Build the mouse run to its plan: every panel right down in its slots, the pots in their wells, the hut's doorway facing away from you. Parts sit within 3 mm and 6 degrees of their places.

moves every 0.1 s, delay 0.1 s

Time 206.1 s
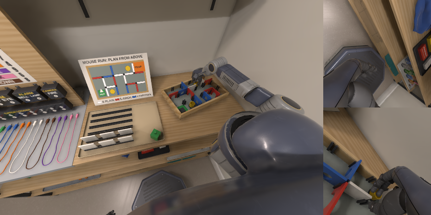C552 R554626398516598511458497591016t515531625i524563626m507562625r490540566l479539559e602579305 L437696217586514549531410470096t515512623i521394624m504394625r487393622l472396602e467628190 E475552

R444499465498502502500e495504505
R444499466498502502500e491506510
R445499466499502502500e487507514
R445499466499502502500e483508517
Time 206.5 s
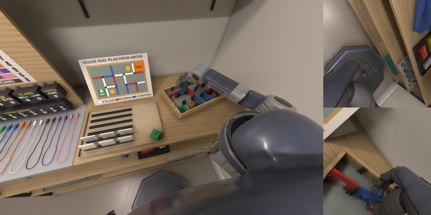C552 R530626383513599509460497592016t515531625i524563626m507562625r490540566l479539559e598582309 L437697217586514549531410470096t515512623i521394624m504394625r487393622l472396602e467628190 E475552

R445499465499502502500e478506521
R445500465499502502500e472505525
R445500466498502502500e468506527
R445499466498502502500e460506528
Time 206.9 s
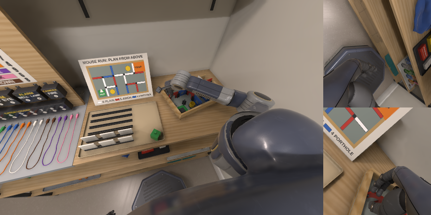C552 R506626368511599507463498593016t515531625i524563626m507562625r490540566l479539559e586585319 L437697217586514549531410470096t515512623i521394624m504394625r487393622l472396602e467628190 E475552

R445499466499502502500e455505527
R445499465499502502500e451505525
R445500465499502502500e446505522
R445499465499502502500e442504518
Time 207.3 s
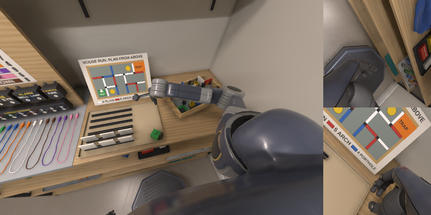C552 R482626352508600505467498594016t515531625i524563626m507562625r490540566l479539559e565587330 L437697217586514549531410470096t515512623i521394624m504394625r487393622l472396602e467628190 E475552

R446499466499502501500e439503513
R446500465499502501500e437502507
R445500465499502502500e437502501
R445499465499502502500e438500496
